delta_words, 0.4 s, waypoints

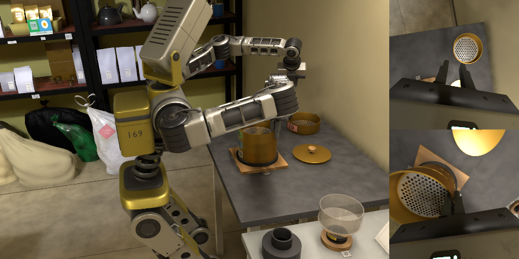R 269 630 1186, 0 100 1, 81 0 -59, 4. L 375 531 1417, 10 91 39, 97 0 -23, 26. Base. Camera 1566, -3 45 89, 100 6 0

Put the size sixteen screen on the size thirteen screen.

R down 2 tipaway 0 open 22 L near 1 B500500499
